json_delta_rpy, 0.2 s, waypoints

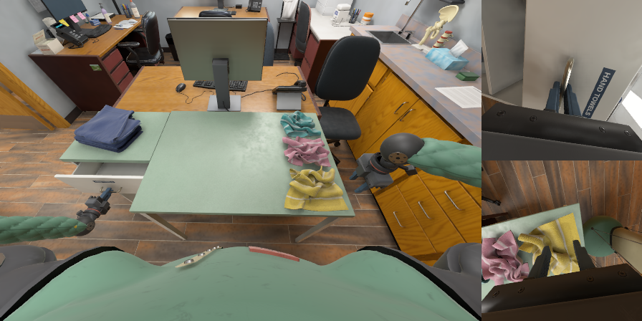R 412 -440 961, 0 1 -100, -100 2 0, 44. L 523 753 659, 98 -2 -21, 21 0 98, 10. Base. Head 0 54. Camera 131 2 1511, 58 0 -82, 0 -100 0

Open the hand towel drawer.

{"right": {"position": {"x": -0.6, "y": 0.3, "z": 0.7}}, "left": {"position": {"x": -50.2, "y": 2.1, "z": 1.1}, "rotation": {"roll": -0.1, "pitch": 0.4, "yaw": -0.3}, "grip": 0.00}, "base": {"forward": 0.0, "left": -0.5, "turn_left": 0.0}}
